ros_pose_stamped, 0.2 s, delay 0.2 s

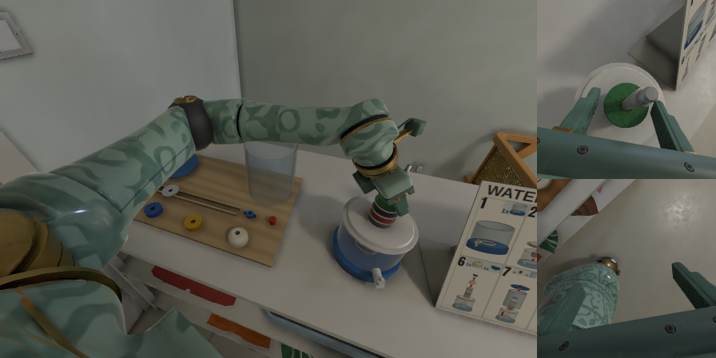R 297 -386 736, 0 0 -100, -13 -99 0, 110. L 559 28 998, 42 -38 -82, -67 -74 0, 65. Base. Head 36 42. Camera 151 49 1337, 60 44 -67, 59 -81 0
right_pose: {position: {x: 0.2965, y: -0.3858, z: 0.7361}, orientation: {x: 0.998, y: -0.067, z: -0.002, w: 0.002}}
right_gripper: {position: 0.1100}
left_pose: {position: {x: 0.5589, y: 0.0275, z: 0.9977}, orientation: {x: 0.890, y: -0.345, z: 0.277, w: 0.105}}
left_gripper: {position: 0.0649}
base: {forward: 0.0000, left: 0.0000, turn_left: 0.000}
head: {pan: 0.632, tilt: 0.738}

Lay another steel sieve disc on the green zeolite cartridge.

right_pose: {position: {x: 0.2965, y: -0.3859, z: 0.7363}, orientation: {x: 0.998, y: -0.068, z: -0.002, w: 0.002}}
left_pose: {position: {x: 0.5393, y: 0.0550, z: 1.0241}, orientation: {x: 0.891, y: -0.345, z: 0.277, w: 0.105}}
head: {pan: 0.630, tilt: 0.739}
